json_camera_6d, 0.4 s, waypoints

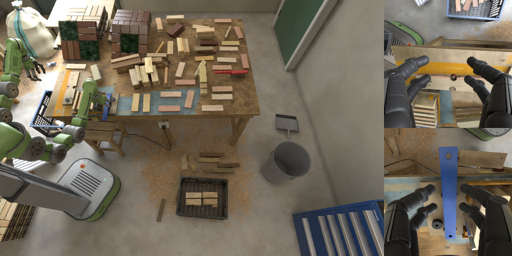R -628 -145 1485, -1 45 89, -100 2 -2, 40, tips 19 -28 147, 18 28 147, -18 28 147, -18 -28 147. L -1103 -377 1489, -2 54 84, -2 -84 54, 62, tips 18 39 147, 18 -39 147, -18 -39 146, -18 38 146. Base. Camera 2091, 2 -45 -89
{"right": {"position": [-0.628, -0.145, 1.485], "rotation": [0.025, 0.894, -0.448, -1.000, 0.016, -0.024], "gripper": 0.040, "thumb": [0.019, -0.028, 0.147], "index": [0.018, 0.028, 0.147], "middle": [-0.018, 0.028, 0.147], "ring": [-0.018, -0.028, 0.147]}, "left": {"position": [-1.103, -0.377, 1.489], "rotation": [-1.000, 0.012, -0.026, -0.024, -0.841, 0.541], "gripper": 0.062, "thumb": [0.018, 0.039, 0.147], "index": [0.018, -0.039, 0.147], "middle": [-0.018, -0.039, 0.146], "ring": [-0.018, 0.038, 0.146]}, "base": [0.000, 0.000, 0.000]}

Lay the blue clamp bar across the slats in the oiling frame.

{"right": {"position": [-0.629, -0.134, 1.508], "rotation": [0.024, 0.893, -0.449, -1.000, 0.015, -0.024], "gripper": 0.040, "thumb": [0.019, -0.028, 0.147], "index": [0.018, 0.028, 0.147], "middle": [-0.018, 0.028, 0.147], "ring": [-0.018, -0.028, 0.147]}, "left": {"position": [-1.103, -0.377, 1.488], "rotation": [-1.000, 0.012, -0.026, -0.024, -0.841, 0.541], "gripper": 0.062, "thumb": [0.018, 0.039, 0.147], "index": [0.018, -0.040, 0.147], "middle": [-0.018, -0.039, 0.146], "ring": [-0.018, 0.038, 0.146]}, "base": [0.000, 0.000, 0.000]}
